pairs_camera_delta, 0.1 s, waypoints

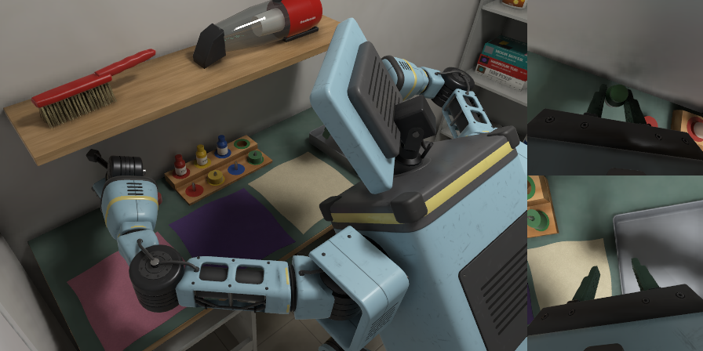R 215 -140 1301, -21 56 80, 72 -46 51, 57. L -416 44 1157, -46 27 85, 69 -49 53, 31. Base. Camera 881, -1 -74 -67

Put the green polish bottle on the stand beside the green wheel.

R: position x=+0 y=+0 z=+0 | L: position x=+51 y=-27 z=-14 rotation rx=-0.3 ry=-0.3 rz=+0.3 grip=-4 | base forward=+0 left=+0 turn_left=+0.0
